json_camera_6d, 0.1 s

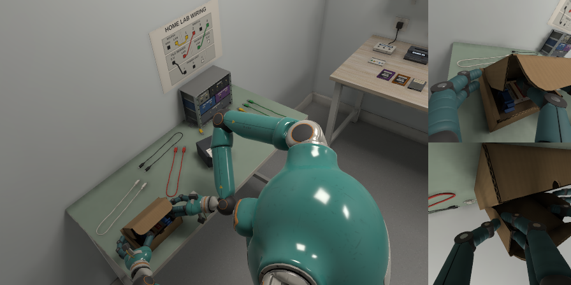R -170 234 1203, -91 8 41, -32 51 -80, 0, tips 0 -6 145, 12 10 147, -12 9 147. L -279 326 1123, -33 -41 85, 86 -50 9, 63, tips 0 40 145, 12 -39 146, -12 -41 146. Base. Camera 1077, -9 -71 -70
{"right": {"position": [-0.170, 0.234, 1.203], "rotation": [0.275, 0.854, 0.442, -0.315, 0.514, -0.798], "gripper": 0.000, "thumb": [0.000, -0.006, 0.145], "index": [0.012, 0.010, 0.147], "middle": [-0.012, 0.009, 0.147]}, "left": {"position": [-0.279, 0.326, 1.123], "rotation": [-0.384, -0.764, -0.519, 0.864, -0.496, 0.091], "gripper": 0.063, "thumb": [0.000, 0.040, 0.145], "index": [0.012, -0.039, 0.146], "middle": [-0.012, -0.041, 0.146]}, "base": [0.000, 0.000, 0.000]}

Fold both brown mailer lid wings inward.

{"right": {"position": [-0.170, 0.235, 1.204], "rotation": [0.280, 0.851, 0.444, -0.312, 0.518, -0.797], "gripper": 0.000, "thumb": [0.000, 0.000, 0.143], "index": [0.012, 0.002, 0.143], "middle": [-0.012, -0.003, 0.141]}, "left": {"position": [-0.277, 0.327, 1.122], "rotation": [-0.384, -0.764, -0.519, 0.863, -0.496, 0.091], "gripper": 0.063, "thumb": [0.000, 0.040, 0.145], "index": [0.012, -0.040, 0.146], "middle": [-0.012, -0.039, 0.146]}, "base": [0.000, 0.000, 0.000]}
